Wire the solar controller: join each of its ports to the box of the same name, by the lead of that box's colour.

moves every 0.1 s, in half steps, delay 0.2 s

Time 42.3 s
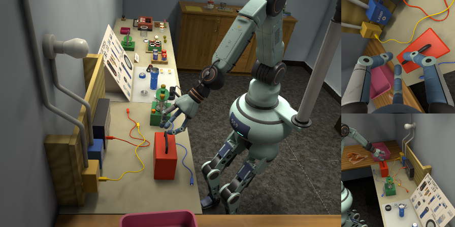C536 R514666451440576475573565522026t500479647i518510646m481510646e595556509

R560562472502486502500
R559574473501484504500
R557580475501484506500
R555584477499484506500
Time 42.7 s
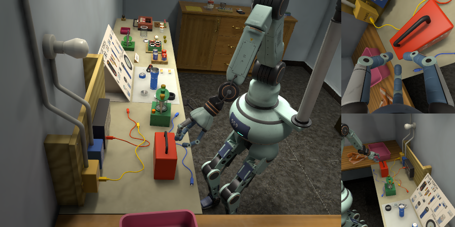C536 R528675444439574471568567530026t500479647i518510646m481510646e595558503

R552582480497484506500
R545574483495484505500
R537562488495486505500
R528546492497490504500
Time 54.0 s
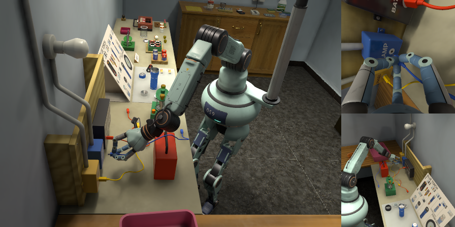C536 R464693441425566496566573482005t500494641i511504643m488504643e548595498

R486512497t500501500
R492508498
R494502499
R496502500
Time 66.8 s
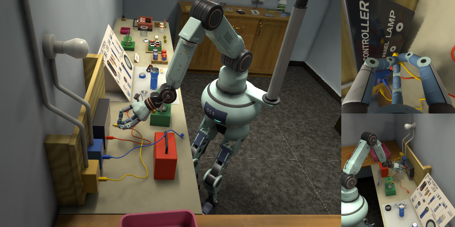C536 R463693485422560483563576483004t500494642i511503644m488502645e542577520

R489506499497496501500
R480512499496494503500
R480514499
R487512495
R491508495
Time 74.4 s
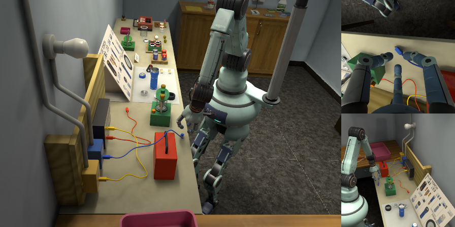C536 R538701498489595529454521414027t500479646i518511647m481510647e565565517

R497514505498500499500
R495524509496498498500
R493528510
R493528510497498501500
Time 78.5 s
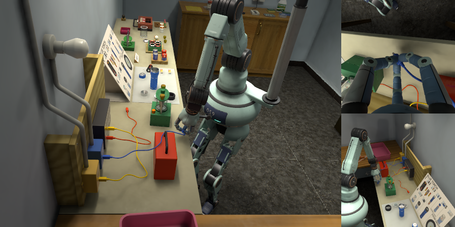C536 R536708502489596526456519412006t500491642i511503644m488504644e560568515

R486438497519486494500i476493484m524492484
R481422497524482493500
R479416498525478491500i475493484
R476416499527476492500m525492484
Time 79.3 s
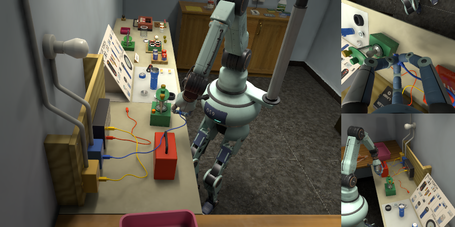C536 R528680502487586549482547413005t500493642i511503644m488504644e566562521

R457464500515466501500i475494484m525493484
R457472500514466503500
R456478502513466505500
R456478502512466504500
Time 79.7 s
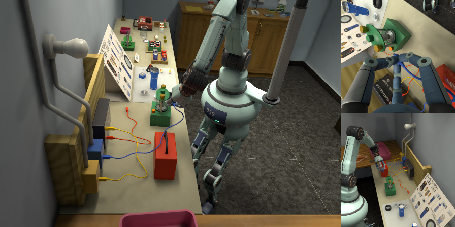C536 R519670502475580555503557418005t500493642i511503644m488504644e567561522

R456478502510466503500
R456480502510464503500i474494483
R456482502510464503500t500506497m526492483
R453486502512466504500
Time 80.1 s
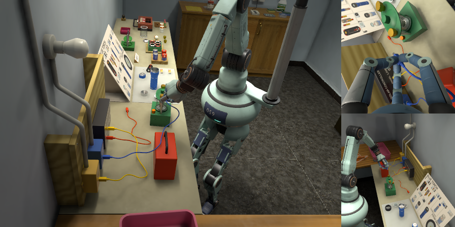C536 R509665502459574553521564426005t500493642i511503644m488504644e567560523

R453494502509466505500
R454502501506464506500
R454510501504464505500m526493483
R454516501504464505500
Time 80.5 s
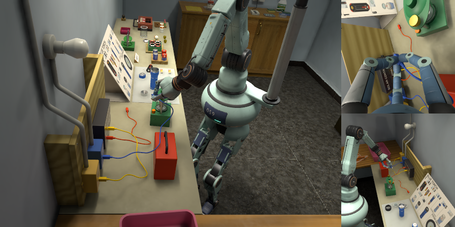C536 R498663502444569546537570439005t500493642i511504644m488504644e567559526

R453524500503464504500t500505497
R453528500503464504500
R453532500503464504500
R453534500500464504500i473494482
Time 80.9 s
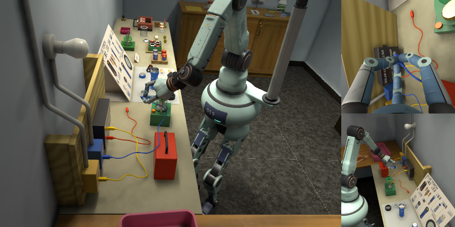C536 R487667502432566531550573453005t500493642i511504644m488504644e565559527

R450538501500464504500
R450542501501464503500m527493482
R448550500499464502500
R446558499499464502500
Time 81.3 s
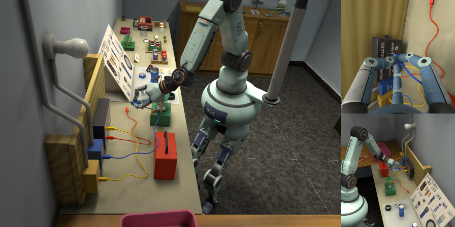C536 R478673501425564515557575467005t500493642i511504644m488504644e559562527

R449562498499468502500
R456560497499472502500t500504498
R467548498498478499500
R478534499498486499500
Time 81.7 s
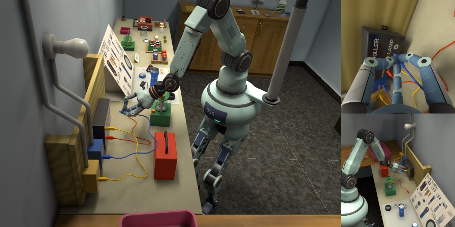C536 R466687500423563494563576485005t500493642i511504644m488504644e548568526

R488516501
R496504500499498502500
hold
hold
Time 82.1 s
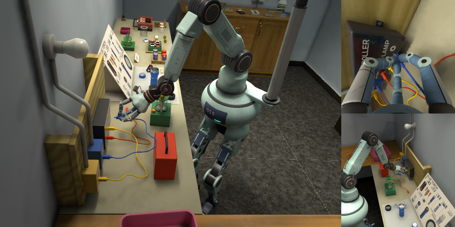C536 R461693500424563487565576490005t500493642i511504644m488504644e541574526

hold
R498500499m528493482
R488506498498498504500
R476514499499498506500t500503498
R478516499
R486512497499500502500
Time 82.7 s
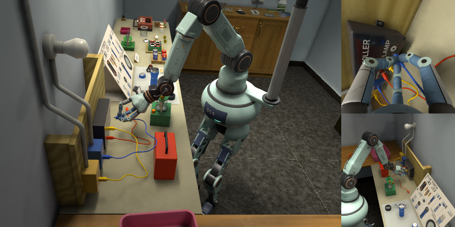C536 R460693500423562486564577490005t500493642i511504644m488504644e540575526

R492506498499500502500
R494504499
R496502500t500503499
R496502500i473495482
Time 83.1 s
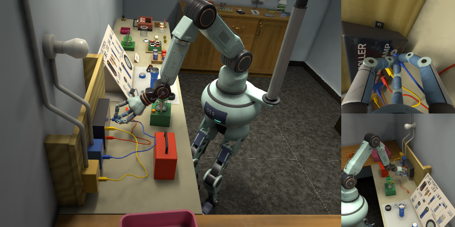C536 R457696499422560485562578490005t500492642i511504644m488504644e537579525

R491502500m527494482
R488502498
R485502499i473495483m527494483
R482500500
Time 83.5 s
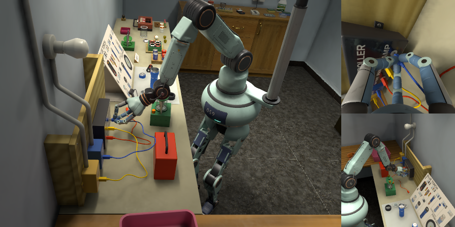C536 R456696499422560485562578490005t500493642i511504644m488504644e536579525

R482500500t500502499
R483502498
hold
Rt500501500
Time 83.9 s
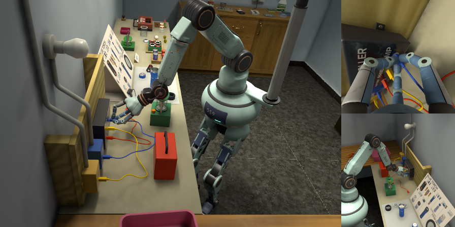C536 R454696499422561485562578490005t500493642i511505644m488505644e535580525

hold
hold
R496500498
R503500499
R504500500i473495483
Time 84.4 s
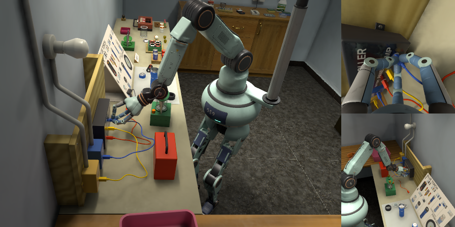C536 R454696499422561485562578490005t500493642i511505644m488505644e535580525

hold
Ri473495482m528493481
hold
Rt500501499i481492488m520492487
Rt500501500i492499497m508498497
Rt500499500i501501500m499501500
Rt500497500i502503500m498503500
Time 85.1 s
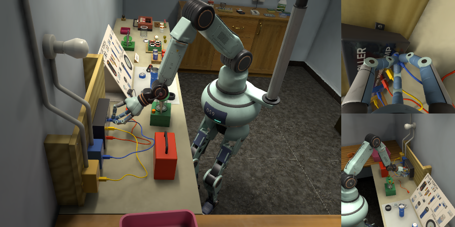C536 R454696499422560485562578490005t500492642i511504644m488505644e535580525

Rt500496500i503503500m497503500
hold
hold
Rt500496502i502502501m499501501
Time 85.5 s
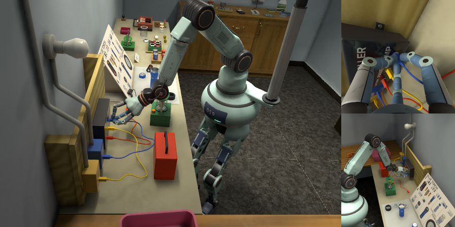C536 R454696499422560485562578490010t500490643i513505644m486506645e536580525

Rt500494503i502503501m498502501
Rt500493502i503503501m498503501
R502498501t500495502i502502501
R504496500t500497501
R508494502t500498501i501501501m499501501
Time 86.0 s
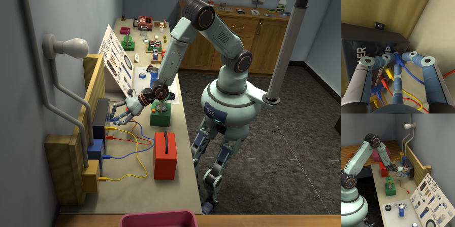C536 R455696499422560485562578490021t500482645i517509645m483509646e536580525

R514488503500504500500
R520478504501508498500
R527468512501516498500
R532462521499522497500
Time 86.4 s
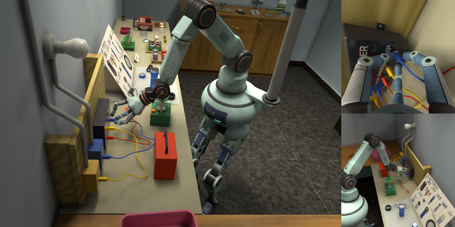C536 R456695500421560486562578490026t500479646i518510646m482511647e537578526

R527466530499530497500
R520476535502536496500
R512490538503538495500
R506502540501538494500
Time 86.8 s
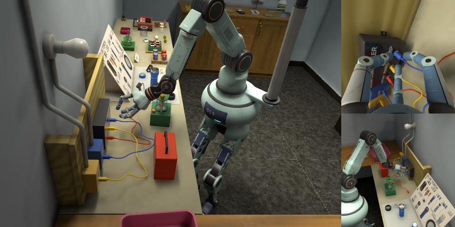C536 R462688504421562498561577480026t500479646i518510647m481511647e544571526

R502510539501538494500
R502514539503538495500
R500516538503538495500
R498518538503538495500
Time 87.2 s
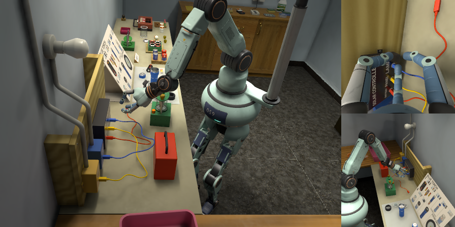C536 R464687513427565520556574464026t500479646i518510647m482511647e545571525

R499522536503538495500
R499524536503538495500
R498526533504538493500
R499526531502538492500
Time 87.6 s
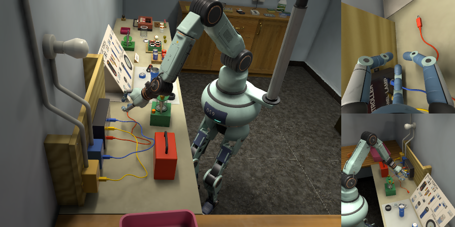C536 R464691522438567540547573450026t500479646i518510647m482511647e541576523

R499528531501536494500
R499528531503536495500
R498530529504538493500
R497530528504536493500
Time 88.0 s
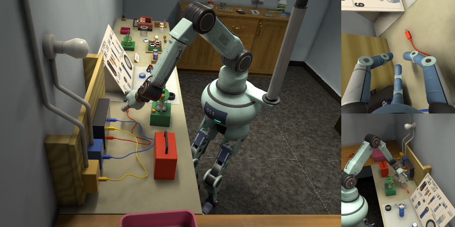C536 R465697530455569556535572440026t500479646i518510647m482511647e535583521

R498526526503532495500
R499522522503528495500
R500516516502522496500
R501512512501514498500
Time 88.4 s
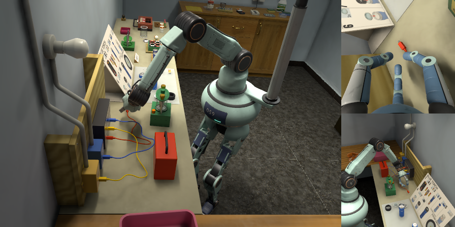C536 R465703536474569567522572434026t500479646i518510647m482511647e528592521

R501506507501508498500
hold
hold
hold
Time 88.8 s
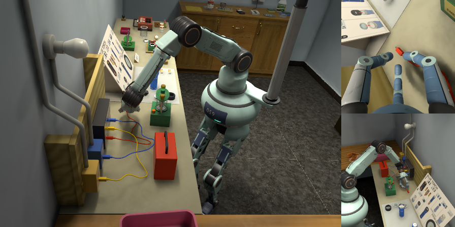C536 R465706539484569570515572432026t500479646i518510647m482511647e525597522

hold
R494500511
R491502525
R490508531502502501500
R490512527
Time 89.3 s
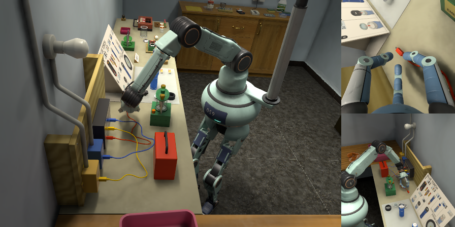C536 R465706540485569571515572432026t500479646i518510647m482511647e524597522

R492520519
R495526513
R499528506502500501500
R501524503
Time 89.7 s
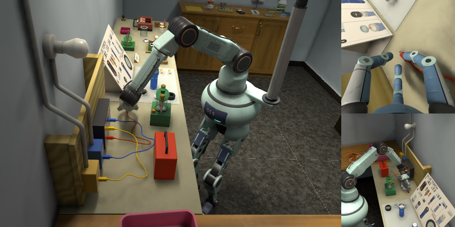C536 R463709546485569571514573433026t500479646i518510647m481511647e522599524

R500520500
R500512500
R500508500
R501506498i499500500m501499500
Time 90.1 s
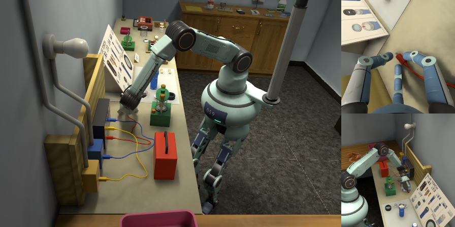C536 R463714547485568572514573433026t500479646i518510647m482511647e520603524

R500506500t500504499i495497498m505497498
R500506500t500508497i490495496m510495496
R500506500t500512495i485493493m515493493
R500504500t500512494i484492491m516492491
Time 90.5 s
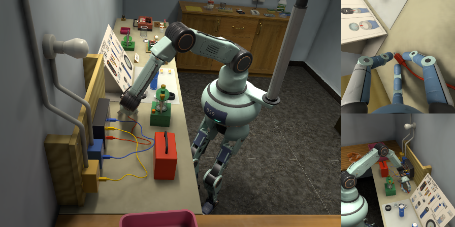C536 R463715546485568572514573433023t500480646i517509646m483508646e520604523

Rt500508496i487494492m514494492
Rt500505498i485495492m515495492
Rt500503499
hold
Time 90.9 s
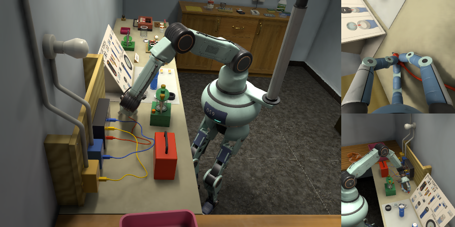C536 R463716546485568572514573433006t500492641i512503643m488503644e520604523

hold
R500498500
R500492500m515496492
R500486500
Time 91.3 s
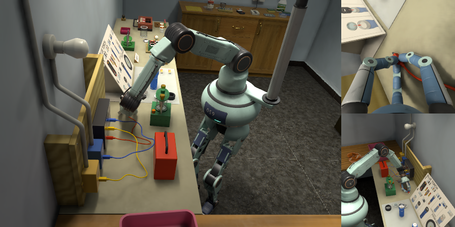C536 R463716546485568572514573433006t500492642i512503644m488503644e520604523

R500480500i485496492
R500474500
R500474500
R500480500
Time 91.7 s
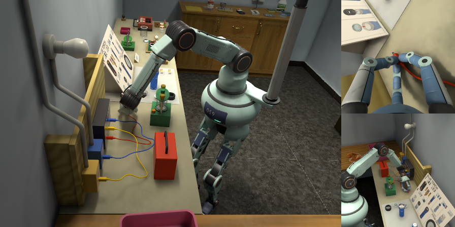C536 R463713546485568572514573433006t500492641i512503644m488503644e521602524

R500490500m516497492
hold
Ri484497492
hold
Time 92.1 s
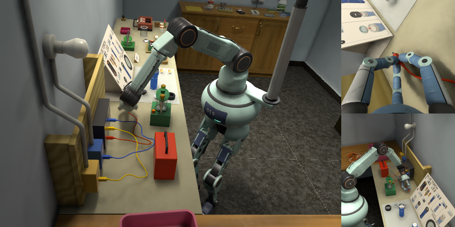C536 R463709546485568572514573433006t500492641i512503644m488503644e522599524

R500498500t500505497i481495489m519495489
R501484498500492500500t500508496i478493486m522493486
R504466493501484503500m523493486
R512452473501476503500i477493485m523493485
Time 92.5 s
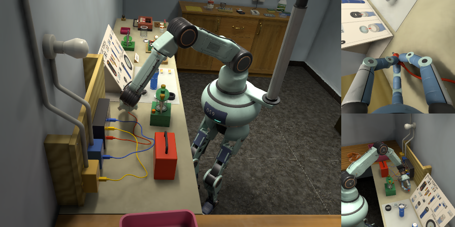C536 R463709546485568572514573433005t500493641i512504644m488503644e522599524

R522446450501472503500
R529446432501470503500
R537452422502470501500
R543458419502472501500
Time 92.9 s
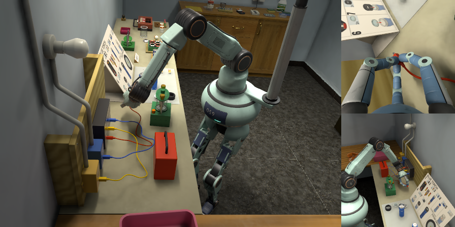C536 R466698539470567568525574437004t500494641i511504644m489503644e529589523

R549464417501472503500
R557472422501472503500
R567480429501470503500
R578488439502470501500i476493485
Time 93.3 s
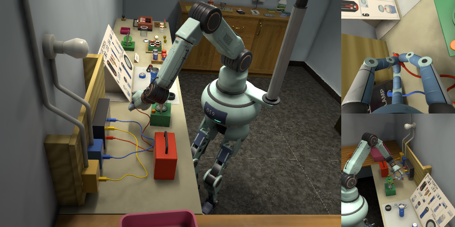C536 R475690521455566560536575445004t500494641i511504644m489503644e541580518

R586494448503472499500m524494485
R592498454501472498500
R595504458501472498500t500506497i476494485
R593506461501472498500
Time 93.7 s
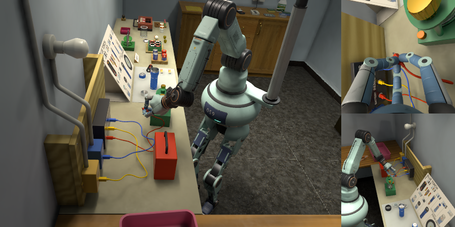C536 R490687509443565551545576454004t500494641i511504644m489503644e554573514

R591508460501472498500
R589512457501470498500
R586514453502472496500
R582518444502472496500t500505497
